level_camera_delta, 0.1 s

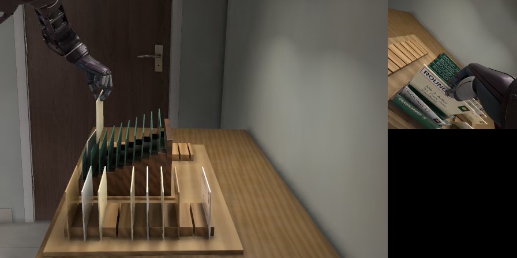R -248 261 1263, 4 100 -1, 99 -4 14, 0, tips 13 34 105, 20 45 105, 6 44 106, -8 35 47, -18 35 43. Base. Camera 521, 1 26 96, 100 -4 0

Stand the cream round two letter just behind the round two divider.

R500523500500502501500t501513495i499495498m499492496r500500500l500500500 B500500500
